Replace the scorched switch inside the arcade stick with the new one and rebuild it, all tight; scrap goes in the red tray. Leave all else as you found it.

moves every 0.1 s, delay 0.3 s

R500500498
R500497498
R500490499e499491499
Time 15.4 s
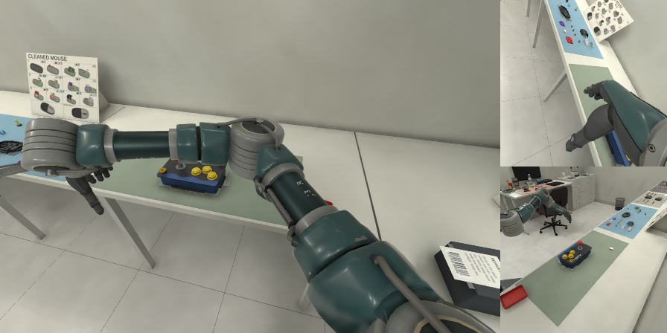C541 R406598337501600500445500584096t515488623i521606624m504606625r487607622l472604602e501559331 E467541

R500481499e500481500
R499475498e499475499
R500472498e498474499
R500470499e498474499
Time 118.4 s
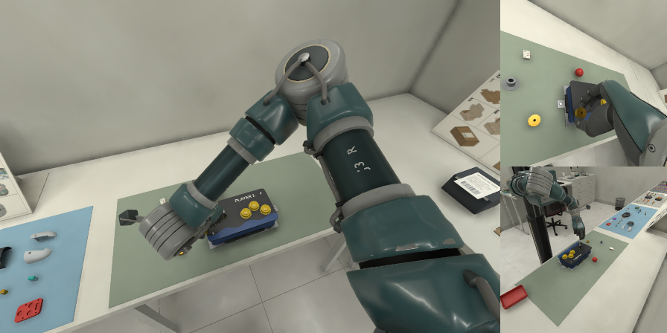C545 R467629317501600500520500598017t514530624i523562625m506562625r490543556l478542551e522536327 E480546

R449514481e456527486
R451516482
R454518483
R457517485e479562485
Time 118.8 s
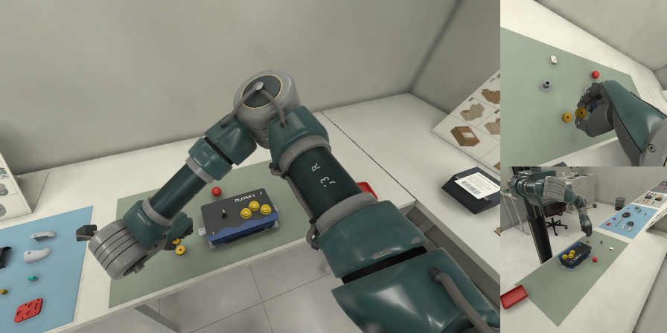C545 R449633311502600500520500598017t514530624i523562625m506562625r490543556l478542551e507545324 E480546

R465516487e489567487
R477517492e491549486
R484515495e493528488
R491516496e499527491
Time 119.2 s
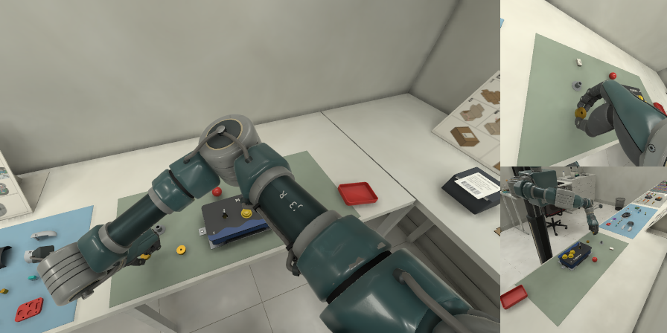C545 R430640304502600500520500598017t514530624i523562625m506562625r490543556l478542551e492561317 E480546

R497513498e502522494
R499508499e503515497
R501504500
hold
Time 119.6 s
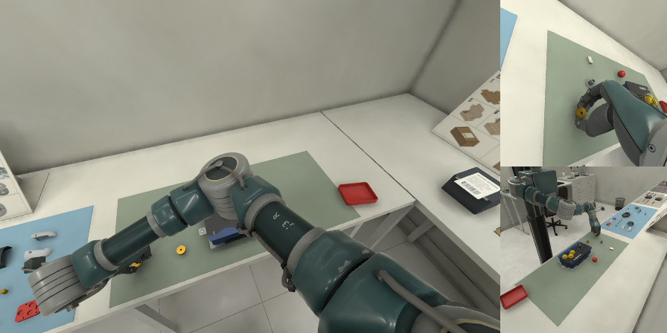C545 R424647302502600500520500598017t514530624i523562625m506562625r490543556l478542551e490578312 E480546

hold
hold
Rt501509498i499495499m500496499e501504499
Rt500501500i500500501m500499500
Rt500499500i500501500m500501500
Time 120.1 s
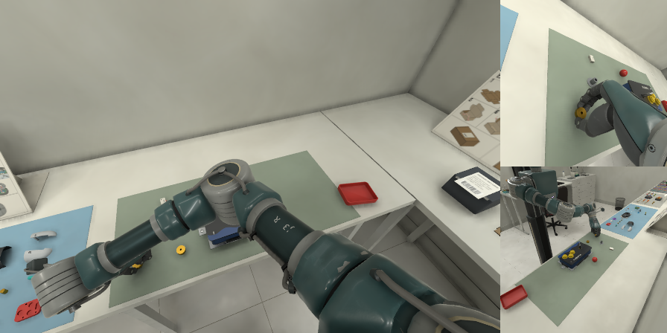C545 R424648302501600500520500598017t514530624i523562625m506562625r490543556l478542551e490581312 E480546

Rt500499500i500502500m500502500
R500496499t500499500i500503500m500503500e501502500
R500490499t500498500i500503500m500503500
R500482499500501500500t500494500i500506500m500507500r500498504l500499501
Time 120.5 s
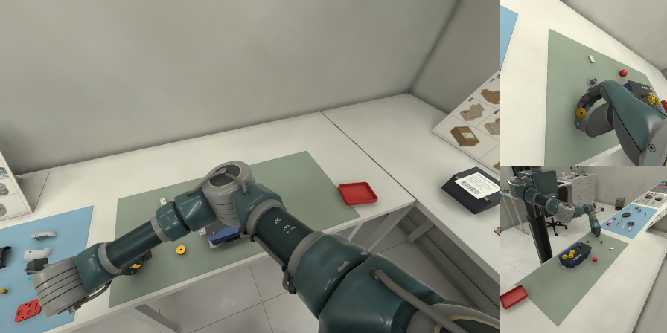C545 R424648303501600500520499598020t514528624i523563626m506563626r490543556l478542551e491582311 E480546

R502476500500503500500t501495500r500499504l501497503
R506476502499513500500r500498507l501498505
R511479506498525501500l500499503
R517485509497537502500t500494500i500506500m500505500r500500503l500500502e498491502
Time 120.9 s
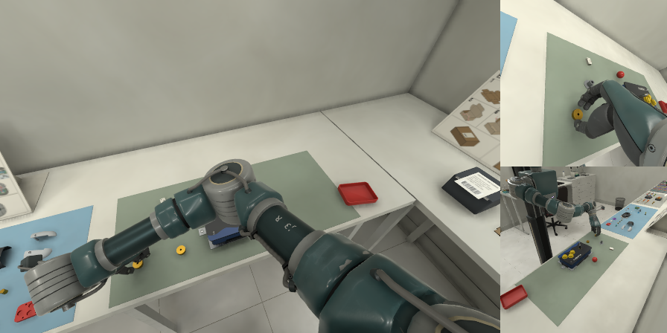C545 R424643302501600500521500598030t514524624i523568626m506569626r490542558l478541552e491581312 E480546

R522489512497545502500t500489500i500512500m500511500r500500502l500500502e500478507
R525490513497551503500t500485500i500516500m500515500r500500502e504475510
R525491512498554504500t500483500i500517500m500517500l500500502e511483511
R524492511498555504500t500485500i500514499m500514499r500500501e516493511
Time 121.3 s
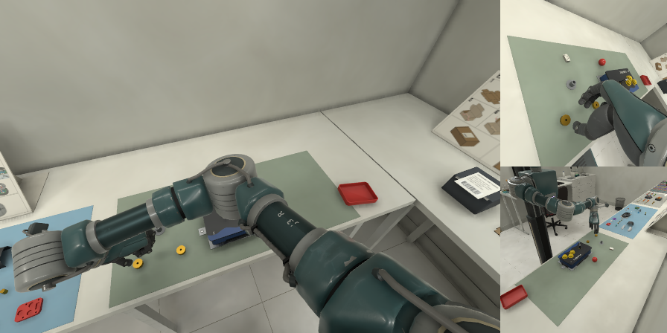C545 R429636305499600497557503582040t515519624i523574626m506574626r490541563l478539556e491579313 E480546

R522493511499555505500t500491500l501500502e520493513
R521494510500554505500e525489515
R520494509501554505500m500501500e528475517
R520494508502555505500e531472517
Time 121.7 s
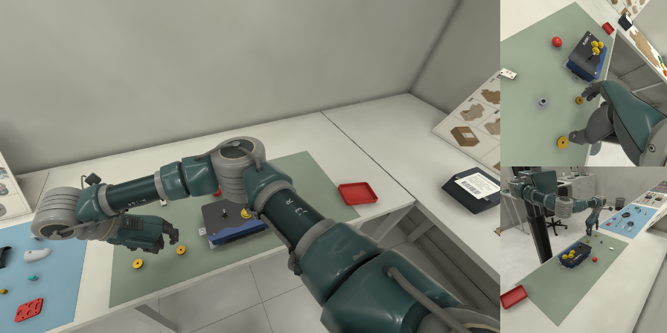C545 R438632310491600498597510521080t515500625i523594625m506594625r490541565l478539559e495571317 E480546

R520494508503555505500e538483516
R519496508503555504500e543495514
R519497509504555503500e544502511
R518496509505554502500e546507508
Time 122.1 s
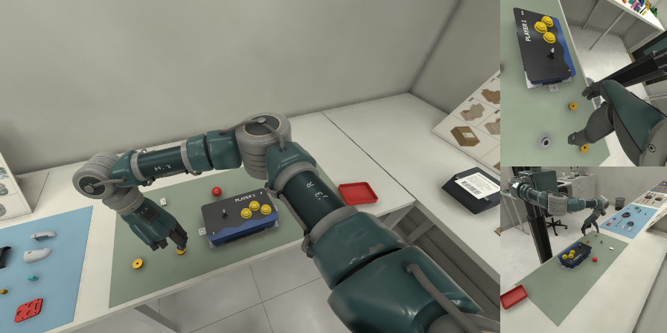C545 R446630315486598511583517447083t515498625i523596625m506596625r490541566l479539560e506563324 E480546

R518496509505554502500
R519498509505555501500
R519497511505555500500
R520498512505554498500
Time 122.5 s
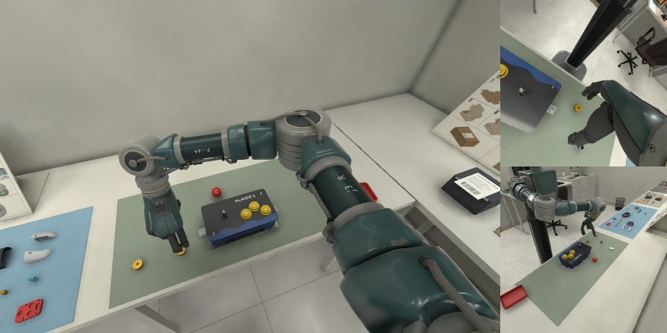C545 R454629319496597525522525406083t515498625i523596625m506596625r490541566l479539560e523563328 E480546

R521498512505554497500
R522499513504551497500
R522499514504547497500
R519500512502536498500
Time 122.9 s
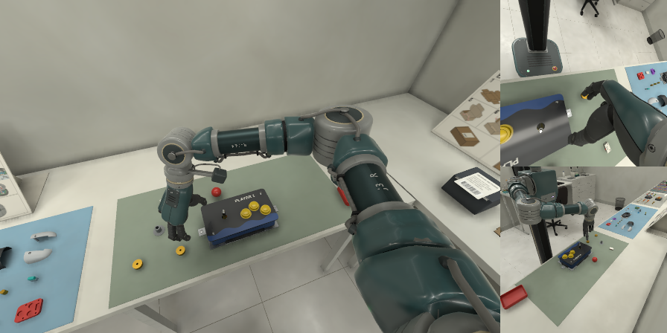C545 R463628324518595527451532419083t515498625i523596625m506596625r490541566l479539560e540562329 E480546

R515501508501524498500
R508501504501512498500
hold
R499499499500501500500
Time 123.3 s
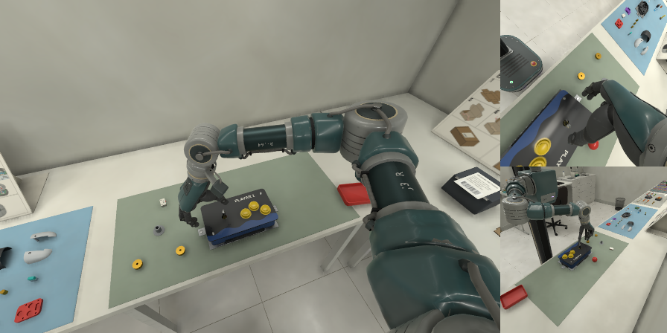C545 R472628329534593515416537461083t515498625i523596625m506596625r490541566l479539560e553559328 E480546

hold
R500501499
R500509499
R500517499
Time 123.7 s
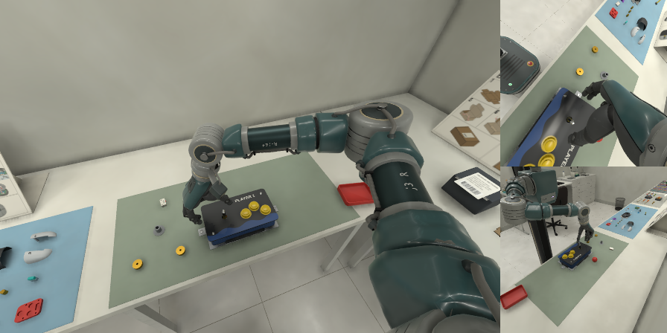C545 R473628330536592513414538468083t515498625i523596625m506596625r490541566l479539560e555559328 E480546

R500520498
R500517498500499501500
R500514498
R500512499t500502500i500495500m500497500e499503500
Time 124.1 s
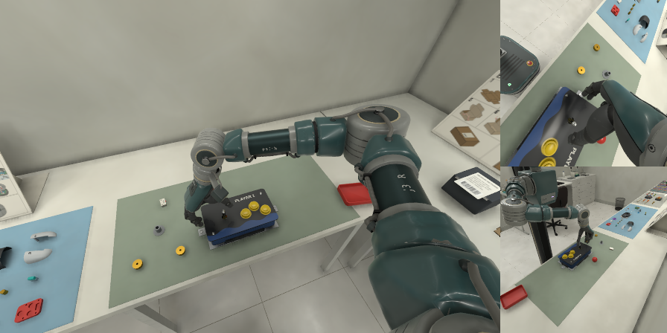C545 R474633330536592513413538468083t515498625i523596625m506596625r490541566l479539560e555561328 E480546

R499507499t500508500i500490500m500491500
R499502499t500511500i500486500m500488500
Rt500511500i500486501m500488500
Rt500510500i500499500m500488500
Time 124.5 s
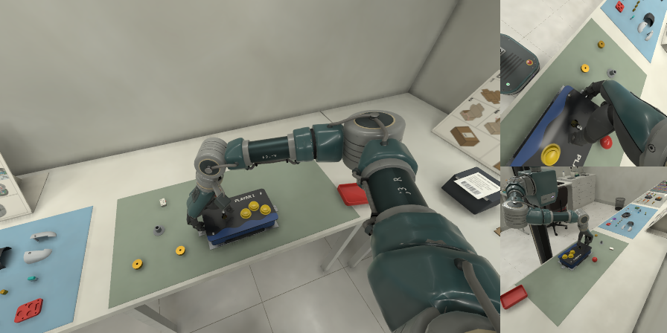C545 R474638330535593513413538467079t515499625i523593625m506594625r490541566l479539560e555564327 E480546

Rt500505500i500496500m500498500l500500499
Rt501517499i499490499m500493498r500500498l500500498
R500500499t502528497i499483499m500487497r500500497l500500497
Rt502530496i499482499m500484497
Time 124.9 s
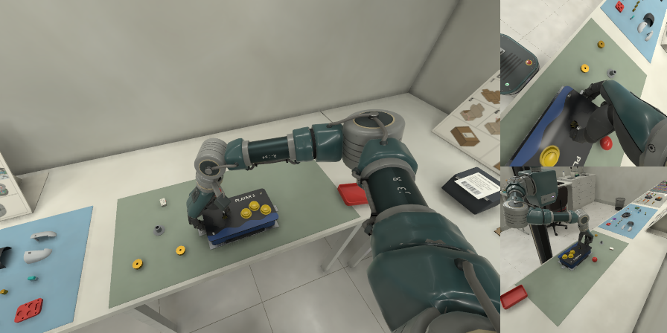C545 R474638330535593513413537467063t515507625i523586625m506585626r490541566l479539560e555563327 E480546

Rt502531495i499479498m499482497r500500497l501501497
Rr500500497
R499499499500500500500l501501498
R499498499500500502500r500500497l500500498
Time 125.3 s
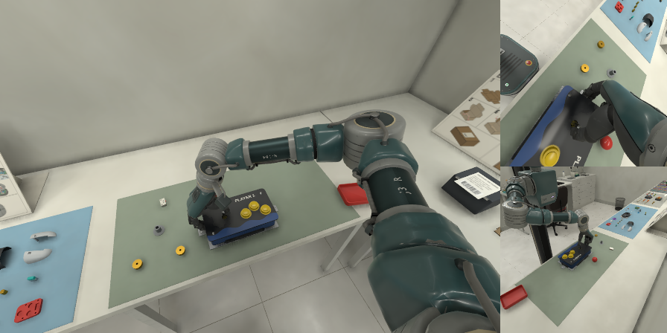C545 R474638330534593513413537467060t515510624i524585625m507585625r490541563l479539557e555563327 E480546

R499497499499500503500
R499496498499500503500r499501497l500500498
R498496498499500503500
R498495498499500503500
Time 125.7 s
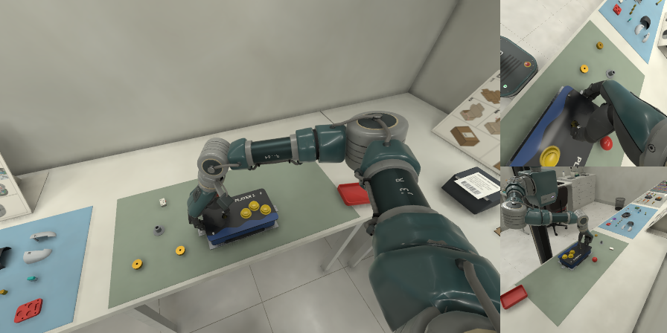C545 R474638330532594512412534467059t515511624i524584625m506584626r491541559l479540554e556564327 E480546

R498495498499500503500m500484496r500501499l500501499
R498495498499500503500
hold
R498496498500500501500r500501499l500501499
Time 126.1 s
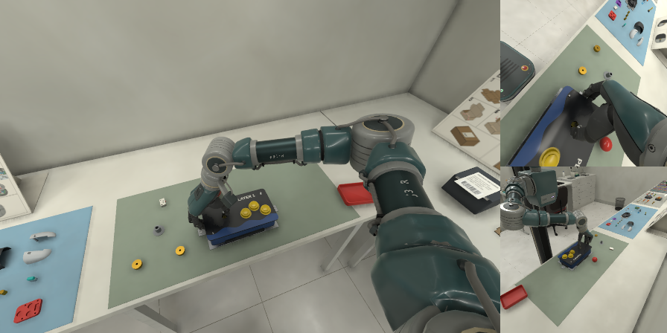C545 R473638330527596509410529466057t515510624i524583626m506583626r490541557l479540552e558565326 E480546

hold
hold
R498498498502500496500t501523497i499487499m500489498
R498500498503500493500t500508500i500496500m500496500
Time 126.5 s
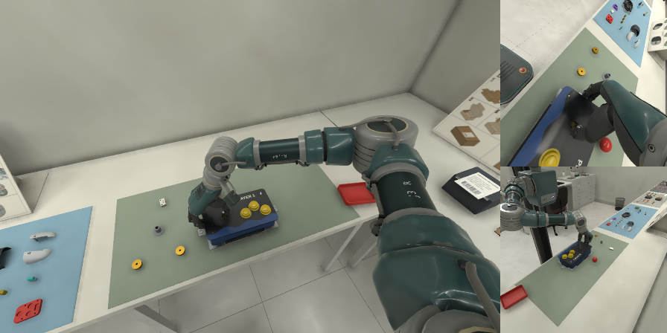C545 R473637330524597508410526466057t515510624i524582626m506582625r490542556l478542551e560565325 E480546

R498501498503500491500t500499500i500501500m500501500
R499503499503500491500i500501500
R500503499t500501500i500502500m500502500
Rt500501500i500502500m500502500
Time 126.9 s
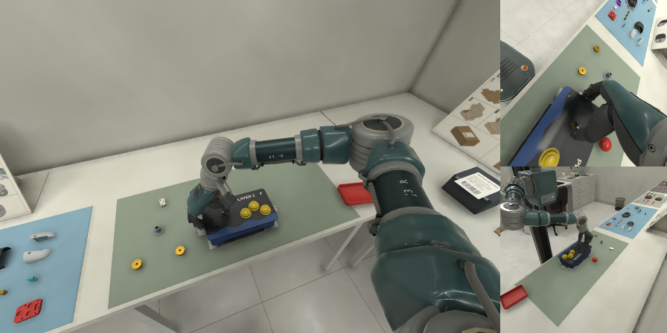C545 R473638330529595511411531466059t515508625i524582626m506582625r490543556l478542551e558565326 E480546

Rt500498500i500505500m500506500r500499502l500499501
Rt500492500i500511500m500512500l501498503
Rt500487500i500513500m500513500r500498506l501498506
R499498499t500492500i500508500m500508500r500499504l501498504
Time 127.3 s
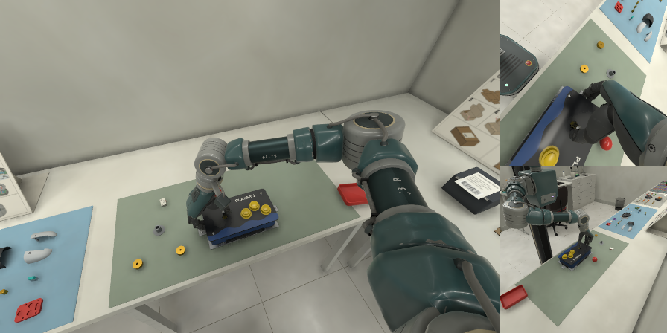C545 R473638330535593512413537467066t515505624i524586626m506586625r490543556l478542551e555564327 E480546

R500493499l500500502
R500487499500499500500t500501500i500499500r500500502l500500502
R501481499498492505500t500501500
R503479499495483510500r500500502
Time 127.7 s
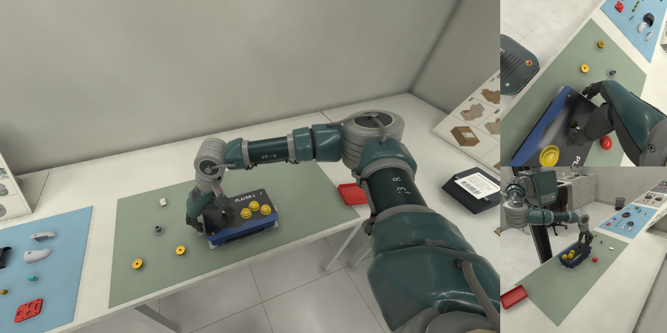C545 R473638330535593513413537467090t515494625i524599626m506599625r490541561l479539556e554564327 E480546

R507482500491472515500r500500502l500500502
R509486502487464518500r500500502
R508489503486467516500r500500502
R506491503488474512500l501500501
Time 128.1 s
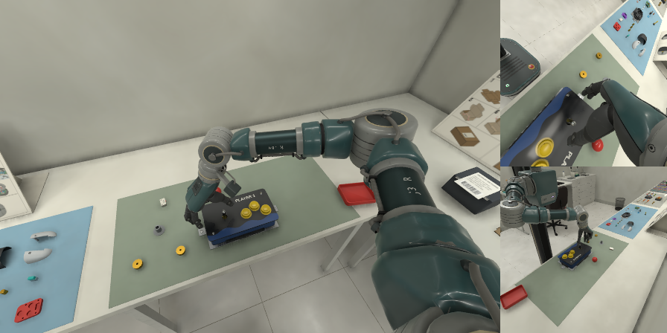C545 R474631330524596513417527452088t515495625i524598626m506599625r490541563l478539558e558562327 E480546

R503495501493485506500
hold
hold
R499499499501500500500
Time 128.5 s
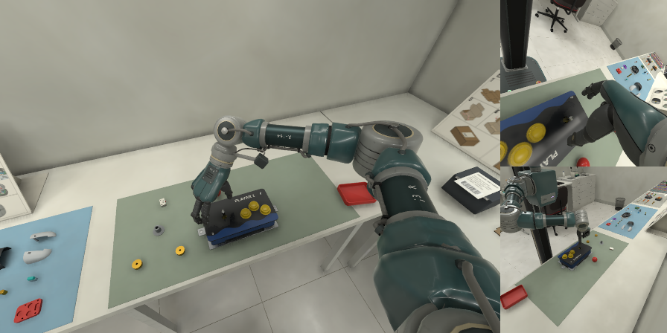C545 R476626331501600500442500419088t515495625i524598626m506599625r490541566l479539560e562568325 E480546

R499499499
Rt500497499i499505498m500501499r500500501
Rt500487496i499515493m500509496r499500512l500500503
Rt500477490i498524487m499519492r497520539l499504526
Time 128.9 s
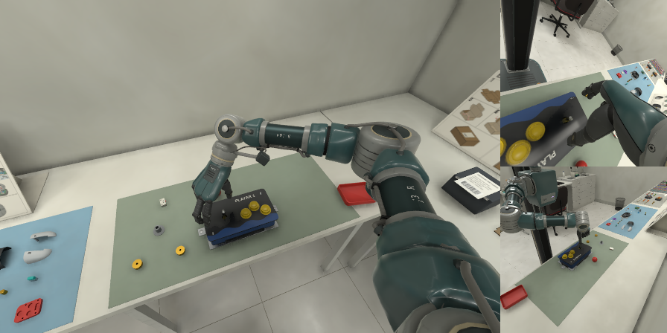C545 R476626331500600500443500418088t515495625i524598626m506599625r490541566l479539560e561568325 E480546

Rt499475485i498524485m498526486r494560546l495534544
Rt498482487i498516488m498518489r497583523l491576526
Rt500491491m499512491r501562500l488578495
Rl495548478
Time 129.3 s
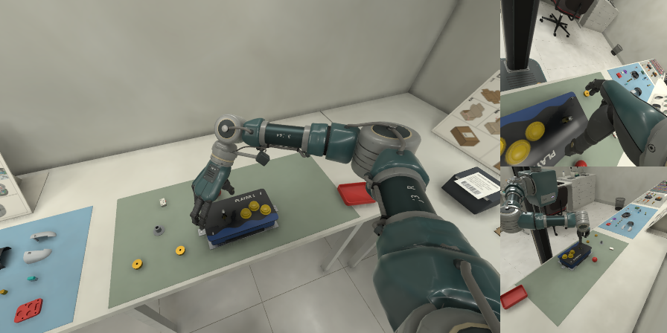C545 R476626331500600500443500418096t515477618i522618616m506613619r488549597l478539579e561568325 E480546

Rr501513493
R501500499500499500500t501502501i500498502m500499502r500503500l504498502
R507502501500493500500t500505505i500495505m500496505r500498503l503496505
R515504504499484500500t500504504i500496504m500496504l502496505
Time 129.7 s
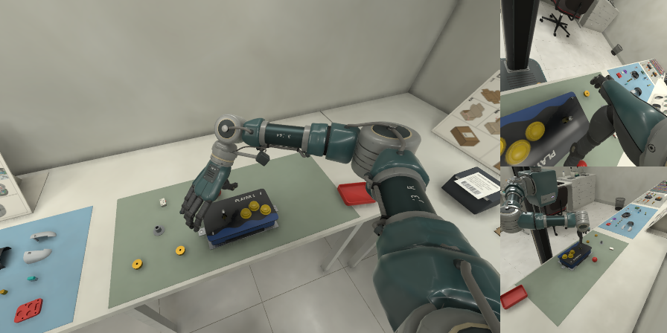C545 R476626331500600500443500418096t514464607i521629607m504630608r488624608l468623586e561568325 E480546

R522506508498470500500t500503503i500495504m500494504r500495504l501497503
R527507509498458500500t500503503i500495504m500495504
R528507510498452500500t500503503
R528507509498453500500t500503502
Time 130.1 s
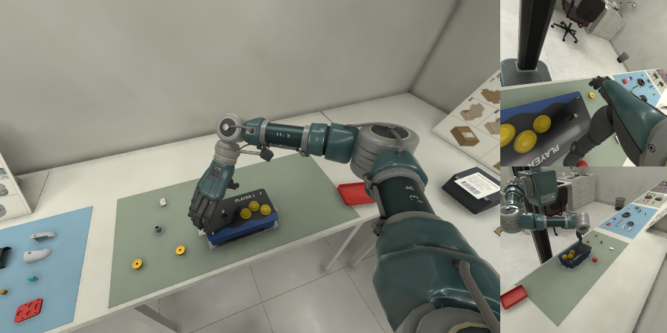C545 R481627333500600499457499410096t515468611i521625611m504626612r488624610l471619590e561569325 E480546

R524505508498463499500t500503501i500497501m500498500e484491505
R520504506499475498500t500500499i501500500m500499500e491486504
R511502503500487499500t500500499i500501500e496491502
R504501500t500499500e498496501
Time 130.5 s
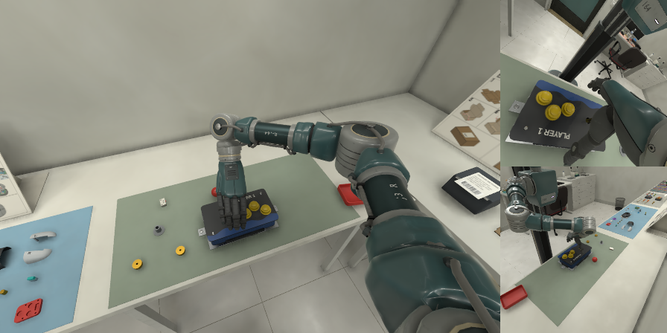C545 R492631337500600495519495402096t515472614i521620615m504622616r488622612l472618592e553569327 E480546

Rt501500500e499500500
hold
hold
R502508499
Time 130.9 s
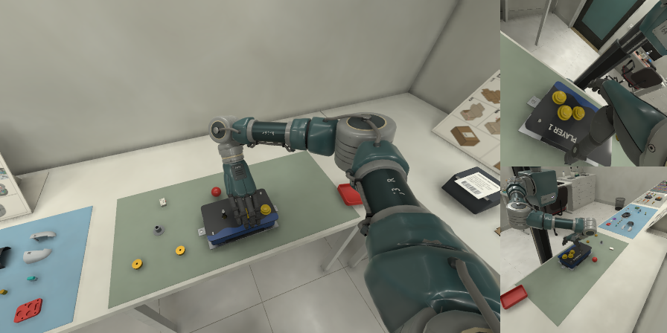C545 R497631339502600495535494407096t515473614i521621615m504621616r488622612l472618592e551565328 E480546

R503517499
R503522499500500499500
R502521499
R501517499
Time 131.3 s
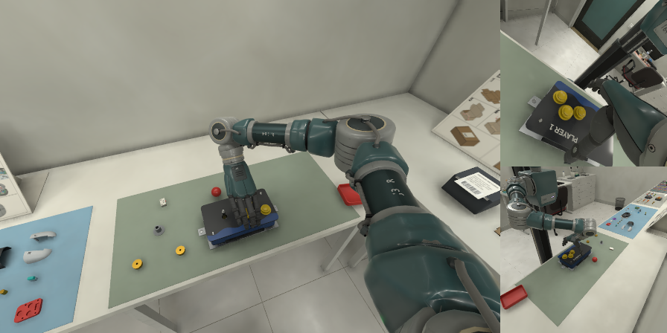C545 R497633339502600495535494406096t515473614i521621615m504621616r488622612l472618592e552566328 E480546

R500513499t500502502i500496503m500498502r500497502l500498502
R499507498t500505503i500493504m500492505r500495504l500496504
Ri500493504m500495503l500496504
Rt501500500i500494504m500495503r500495503l500495504
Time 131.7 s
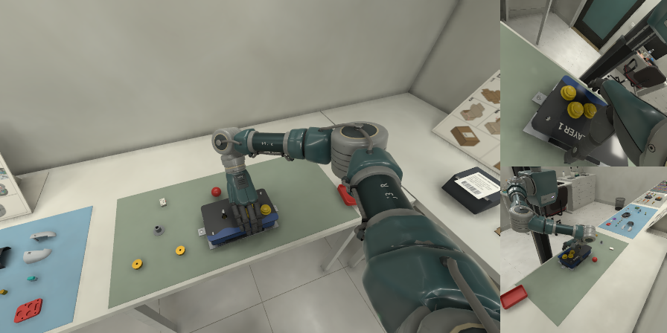C545 R498642339503600495535494407096t515473614i521621615m504621616r488621612l472618592e550570327 E480546

Rt500499499i501500500m500501500r500494504l500494504
Rt500508503i500495501m500499500
Rt500519508i500490503m500496501
Rt501526508i499487504m500493501r500494502
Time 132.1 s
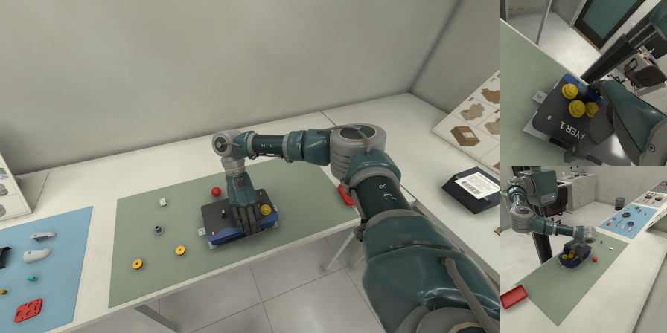C545 R498643339503600495535494406096t515474615i521616619m504614620r488615617l472611597e550571327 E480546

Rt501523507r500493502
Rt501524506i499484505m500494502r500492502l500498502
Rt500522506m500494502
Ri500484506r500493502
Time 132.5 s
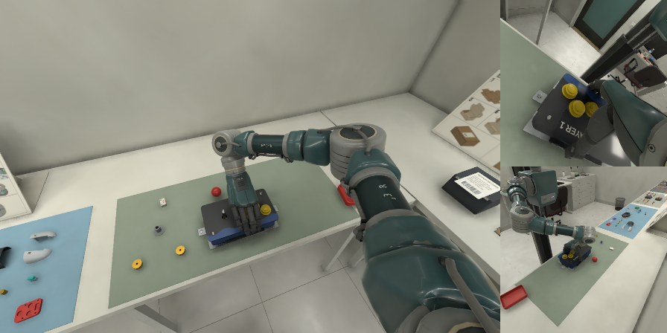C545 R498643339503600495535494407096t515480618i521614619m504612621r488613619l472608599e550571327 E480546

Rr500494502
R500499499
R500496499
R500491500
R499486500t499521505i500482505m500493501
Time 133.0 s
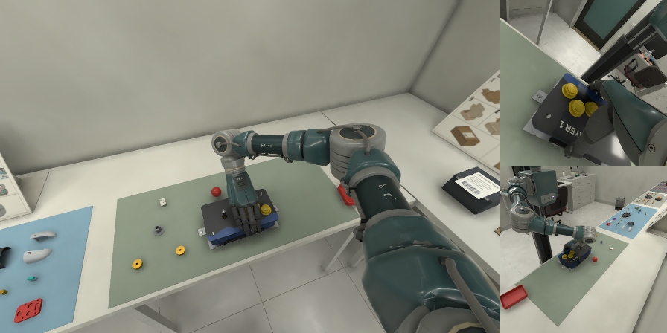C545 R498643339503600495535494407096t516481619i521614619m504611621r488612619l472606601e550571327 E480546

R499482499
R500476499
R500471499t497520505r501492502e503481502
R499471499e500476503
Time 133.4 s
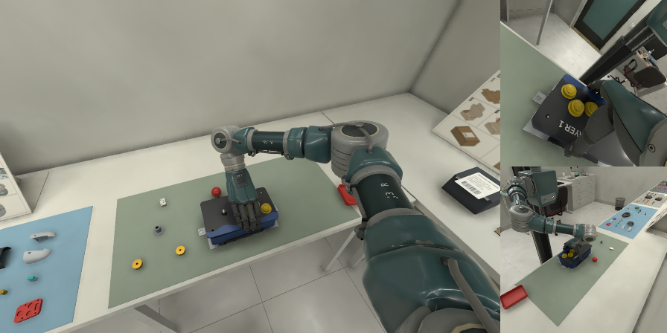C545 R498639339503600495535494407096t516481619i521614619m504612621r487613618l472606601e550569327 E480546

R498475499e499480502
R499485499t496520505r501494502
hold
hold
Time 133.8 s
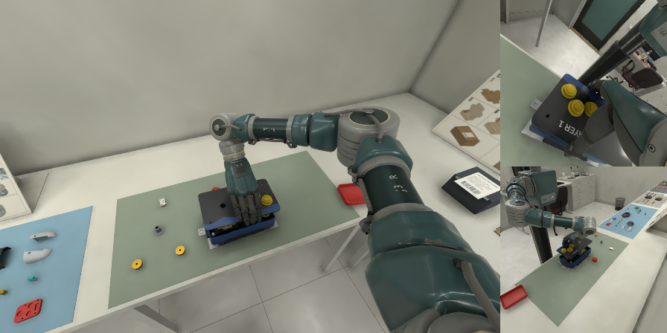C545 R498628339503600495535494406096t516481619i521614619m504611621r488612618l472606601e552562328 E480546

hold
Rt497519505r500493502
R497499498
R488499495
R477499491
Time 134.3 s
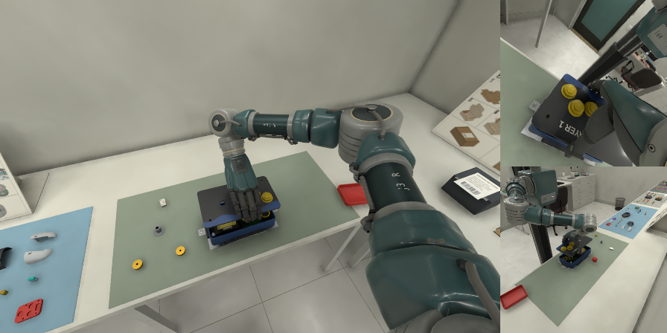C545 R498626339503600495535494406096t515481619i521614619m504612621r488613618l472606601e552560328 E480546

R466500487501499500500
R459500485502500500500t497518505m501493502
R455500485502500500500
R455500485502500500500
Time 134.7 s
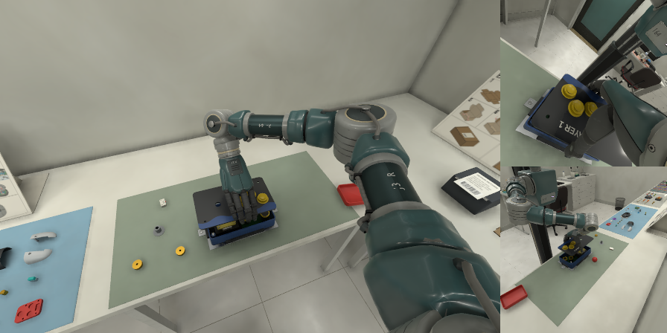C545 R493626338503600495535494406096t515480619i521614619m504611621r488612618l472606601e548561329 E480546

R455500484502500500500
R456500483502500500500
R456500484502500500500
R456500484502500500500
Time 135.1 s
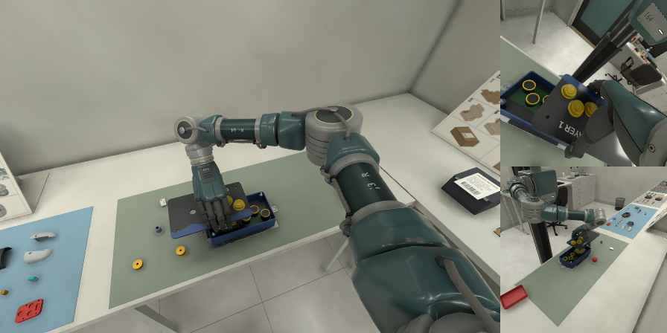C545 R476627332504600497535496407096t515480619i521613619m505611622r488612618l472606601e535562329 E480546

R456500484502500500500t497518504i499483505
R458501485502500500500
R465505488502500500500
R474511490502500500500t497516504i499482506r501492503
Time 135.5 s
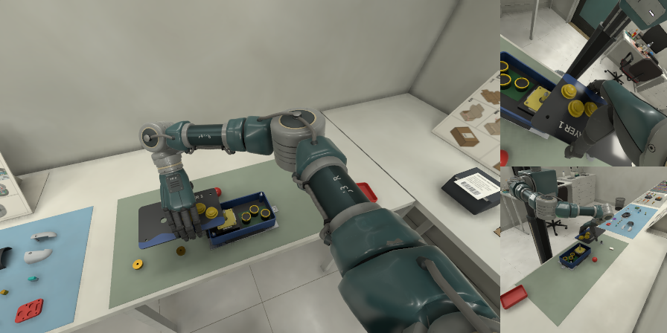C545 R458627326504600500535498406096t515480619i521613619m505611622r488612618l472606601e519563327 E480546

R483519493
R490525495502500501500
R496533498m500493501r501491503e492522493
R499536499e494527492
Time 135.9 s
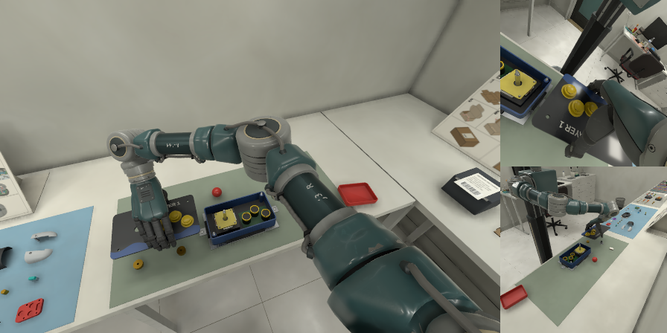C545 R444630322505600502535500406096t515481619i521614619m505611622r488613618l472606601e505565323 E480546

R500530499501500500500
R500520498
R501513498e497513496
R501509499e499513496
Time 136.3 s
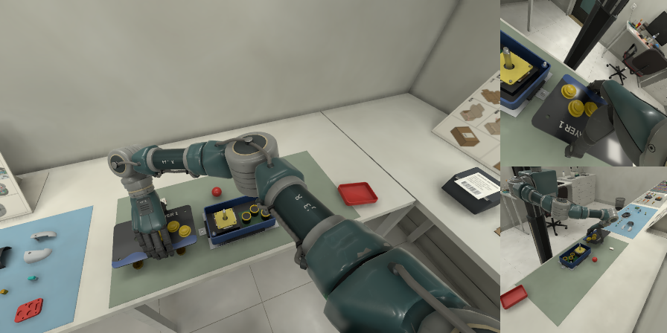C545 R441642321504600504535502406096t515481619i521614619m504611622r488612619l472606601e501573320 E480546

Rt497515503r501490503
R500501500
R500501499
hold
